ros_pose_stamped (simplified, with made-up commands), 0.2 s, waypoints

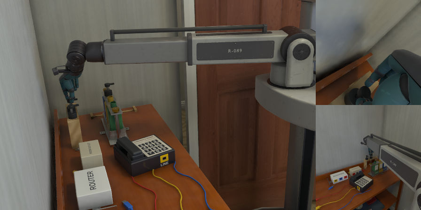R 794 -373 175, 0 0 -100, 31 -95 0, 8, tips 15 30 122, 15 69 123, 6 36 87, -8 31 78, -18 32 70. Base. Camera 859 1041 666, -27 -89 -37, -95 31 -7
pose: {position: {x: 0.7938, y: -0.3735, z: 0.1750}, orientation: {x: 0.988, y: 0.155, z: 0.000, w: 0.001}}
gripper: {position: 0.0078}
thumb: {thumb_x: 0.0153, thumb_y: 0.0296, thumb_z: 0.1220}
index: {index_x: 0.0153, index_y: 0.0686, index_z: 0.1228}
middle: {middle_x: 0.0062, middle_y: 0.0362, middle_z: 0.0871}
ring: {ring_x: -0.0084, ring_y: 0.0313, ring_z: 0.0783}
little: {little_x: -0.0184, little_y: 0.0320, little_z: 0.0704}
base: {forward: 0.0000, left: 0.0000, turn_left: 0.000}

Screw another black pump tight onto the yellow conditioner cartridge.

pose: {position: {x: 0.7930, y: -0.3743, z: 0.1733}, orientation: {x: 0.988, y: 0.155, z: 0.000, w: 0.001}}
gripper: {position: 0.0015}
thumb: {thumb_x: 0.0154, thumb_y: 0.0336, thumb_z: 0.1220}
index: {index_x: 0.0153, index_y: 0.0633, index_z: 0.1229}
middle: {middle_x: 0.0061, middle_y: 0.0363, middle_z: 0.0866}
ring: {ring_x: -0.0084, ring_y: 0.0310, ring_z: 0.0773}
little: {little_x: -0.0174, little_y: 0.0324, little_z: 0.0712}
base: {forward: -0.0003, left: 0.0001, turn_left: 0.000}
